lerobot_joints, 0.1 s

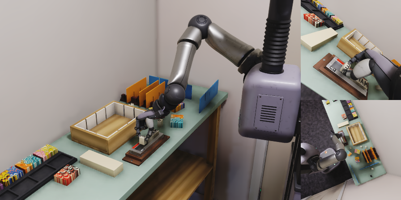R joints 121 21 51 124 56 60 -45, 450 25 64, 6 24 -97, 96 -27 -1, 11, tips 14 22 104, 14 51 105, 6 38 52, -9 36 47. Torso joints 695. Base. Camera 86 1042 734, 28 -85 -44, -95 -31 -1
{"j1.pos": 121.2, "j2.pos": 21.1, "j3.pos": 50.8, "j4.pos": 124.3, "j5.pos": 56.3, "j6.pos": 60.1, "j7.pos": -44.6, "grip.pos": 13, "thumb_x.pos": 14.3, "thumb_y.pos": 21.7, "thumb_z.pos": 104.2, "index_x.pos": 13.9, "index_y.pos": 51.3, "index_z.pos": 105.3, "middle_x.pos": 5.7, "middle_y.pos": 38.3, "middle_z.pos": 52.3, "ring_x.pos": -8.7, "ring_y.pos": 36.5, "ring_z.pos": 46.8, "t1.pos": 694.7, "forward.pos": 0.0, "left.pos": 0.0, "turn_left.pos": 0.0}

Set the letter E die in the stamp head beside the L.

{"j1.pos": 121.5, "j2.pos": 21.4, "j3.pos": 49.9, "j4.pos": 124.6, "j5.pos": 55.7, "j6.pos": 59.8, "j7.pos": -46.0, "grip.pos": 0, "thumb_x.pos": 15.0, "thumb_y.pos": 33.6, "thumb_z.pos": 101.3, "index_x.pos": 15.1, "index_y.pos": 40.2, "index_z.pos": 101.5, "middle_x.pos": 5.7, "middle_y.pos": 38.3, "middle_z.pos": 52.2, "ring_x.pos": -8.7, "ring_y.pos": 36.6, "ring_z.pos": 46.8, "t1.pos": 694.7, "forward.pos": 0.0, "left.pos": 0.0, "turn_left.pos": 0.0}
